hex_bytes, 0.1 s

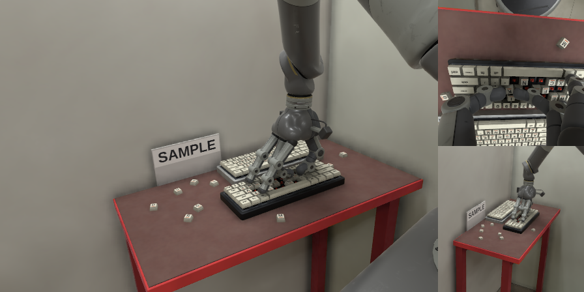R 159 404 756, -6 100 -3, -90 -7 -43, 12, tips 0 -22 158, 30 111 167, 0 14 159, -30 111 168. Camera 443, -3 38 92, 100 8 0

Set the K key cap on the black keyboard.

8008007F6800800800CFB80080F8008008407DA8008108008008337DA
